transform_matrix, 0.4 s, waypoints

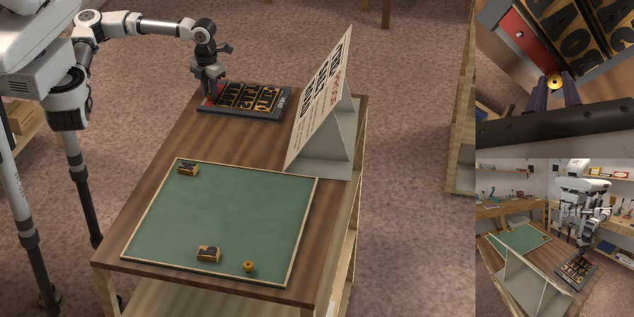R 518 382 46, 1 1 -100, 91 -42 0, 23. Base. Camera 1181 -1363 1226, -25 75 -61, 96 28 -5
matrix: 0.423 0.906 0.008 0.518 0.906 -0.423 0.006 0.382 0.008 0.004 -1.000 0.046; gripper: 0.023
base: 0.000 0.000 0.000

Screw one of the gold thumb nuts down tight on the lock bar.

matrix: 0.917 0.399 0.003 0.517 0.399 -0.917 0.012 0.382 0.007 -0.010 -1.000 0.047; gripper: 0.014
